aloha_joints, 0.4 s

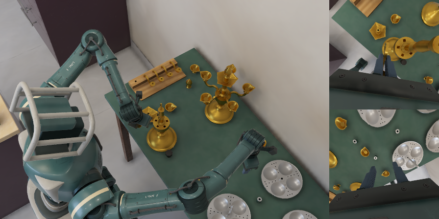R joints 110 33 -124 55 -63 83 -144, 598 -324 986, -1 -1 -100, -36 -93 1, 46. L joints 112 19 -109 122 85 -85 -48, 381 71 954, 33 20 -92, 51 -86 0, 7. Torso joints 365. Base. Camera 20 -672 2403, 28 44 -86, 84 -54 0
[1.956, 0.336, -1.902, 2.136, 1.478, -1.477, -0.836, 0.07, 1.927, 0.572, -2.160, 0.954, -1.105, 1.451, -2.505, 0.42, 0.365, 0.000, 0.000, 0.000]

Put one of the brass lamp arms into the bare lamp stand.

[1.948, 0.215, -1.829, 2.034, 1.492, -1.458, -1.018, 0.00, 1.927, 0.572, -2.160, 0.955, -1.105, 1.450, -2.505, 0.42, 0.365, 0.000, 0.000, 0.000]
